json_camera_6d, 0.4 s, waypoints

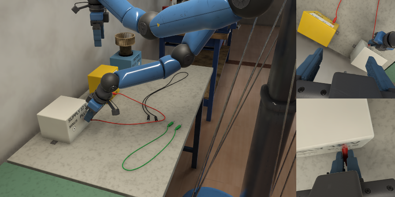R -258 82 1221, -50 65 58, 34 -47 82, 11. L -211 -256 1215, -1 86 51, 3 51 -86, 94. Base. Camera 733, -1 -87 -49
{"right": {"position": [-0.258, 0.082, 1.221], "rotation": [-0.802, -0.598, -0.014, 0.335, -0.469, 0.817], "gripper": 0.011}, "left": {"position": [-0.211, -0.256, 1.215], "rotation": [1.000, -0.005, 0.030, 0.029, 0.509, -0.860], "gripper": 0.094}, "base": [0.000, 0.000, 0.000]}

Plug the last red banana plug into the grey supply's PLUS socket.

{"right": {"position": [-0.269, 0.078, 1.223], "rotation": [-0.784, -0.620, -0.034, 0.333, -0.465, 0.820], "gripper": 0.000}, "left": {"position": [-0.215, -0.254, 1.219], "rotation": [1.000, -0.009, 0.028, 0.029, 0.508, -0.861], "gripper": 0.094}, "base": [0.001, 0.000, 0.000]}
